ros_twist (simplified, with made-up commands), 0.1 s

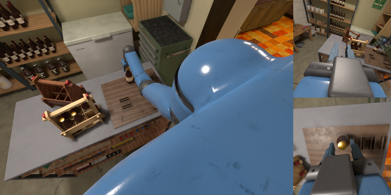R 692 -468 178, 33 -8 -94, -24 -97 0, 51. L 270 403 445, 96 -24 -13, -24 -97 5, 26. Base. Camera 79 -50 878, 37 -39 -84, -72 -69 0

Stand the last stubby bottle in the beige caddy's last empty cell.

right_twist: {linear: {x: 0.001, y: 0.004, z: -0.009}, angular: {x: 0.00, y: 0.00, z: 0.00}}
right_gripper: {position: 0.051}
left_twist: {linear: {x: 0.000, y: 0.000, z: 0.000}, angular: {x: 0.00, y: 0.00, z: 0.00}}
left_gripper: {position: 0.026}
cmd_vel: {linear: {x: 0.000, y: 0.000}, angular: {z: 0.00}}
